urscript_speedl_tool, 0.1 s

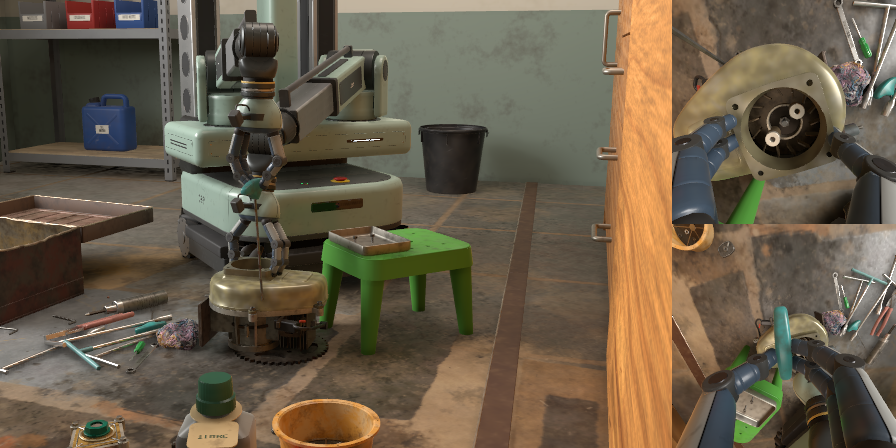R -141 233 1456, -3 100 1, -92 -3 40, 10, tips 0 -14 145, 12 13 145, -12 13 148. L -160 419 1567, -8 98 -17, -83 3 55, 88, tips 0 53 145, 12 -54 146, -12 -51 145. Camera 585, 0 21 98, 100 0 0

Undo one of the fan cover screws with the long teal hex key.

speedl(in_tool([0.002, 0.012, 0.002, 0.01, -0.02, 0.67]), a=5) # right
rq_move(255) # right
set_thumb([0.000, 0.000, 0.000]) # right
set_index([0.000, 0.000, 0.000]) # right
set_middle([0.000, 0.000, 0.000]) # right
speedl(in_tool([0.000, 0.000, 0.000, 0.00, 0.00, 0.00]), a=5) # left
rq_move(108) # left
set_thumb([0.000, 0.000, 0.000]) # left
set_index([0.000, 0.000, 0.000]) # left
set_middle([0.000, 0.000, 0.000]) # left
